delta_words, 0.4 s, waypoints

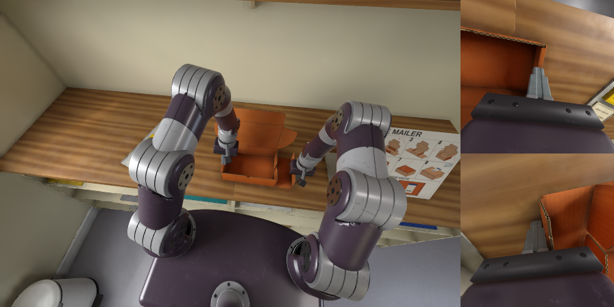R 302 777 361, 1 100 1, -99 1 15, 0. L -27 700 407, -10 99 -8, -99 -8 14, 0. Base. Head 12 58. Camera 789, 0 84 54, 100 0 0

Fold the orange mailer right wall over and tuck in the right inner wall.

R left 7 down 2 away 2 tipaway 0 L right 1 down 6 tipaway 0 B500500500
